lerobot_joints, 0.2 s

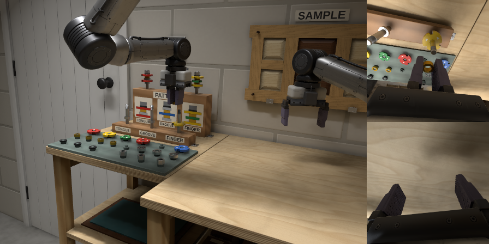R joints -13 8 -32 122 0 -106 32, 251 -99 129, 0 0 -100, 0 -100 0, 94. L joints 8 43 -32 112 41 -93 15, 376 293 154, 0 0 -100, -40 -92 0, 19. Torso joints 774. Base. Camera -631 189 325, 97 7 -24, 8 -100 3
{"right_j1.pos": -13.5, "right_j2.pos": 8.3, "right_j3.pos": -31.6, "right_j4.pos": 121.6, "right_j5.pos": -0.2, "right_j6.pos": -105.8, "right_j7.pos": 32.5, "right_grip.pos": 100, "left_j1.pos": 8.3, "left_j2.pos": 43.3, "left_j3.pos": -32.3, "left_j4.pos": 112.1, "left_j5.pos": 40.6, "left_j6.pos": -92.8, "left_j7.pos": 14.6, "left_grip.pos": 20, "t1.pos": 774.2, "forward.pos": 0.0, "left.pos": 0.0, "turn_left.pos": 0.0}

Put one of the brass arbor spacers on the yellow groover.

{"right_j1.pos": -13.5, "right_j2.pos": 8.2, "right_j3.pos": -31.6, "right_j4.pos": 121.6, "right_j5.pos": -0.2, "right_j6.pos": -105.8, "right_j7.pos": 32.5, "right_grip.pos": 100, "left_j1.pos": 10.4, "left_j2.pos": 41.1, "left_j3.pos": -33.5, "left_j4.pos": 110.7, "left_j5.pos": 39.7, "left_j6.pos": -93.9, "left_j7.pos": 14.9, "left_grip.pos": 10, "t1.pos": 774.2, "forward.pos": 0.1, "left.pos": 0.0, "turn_left.pos": 0.0}
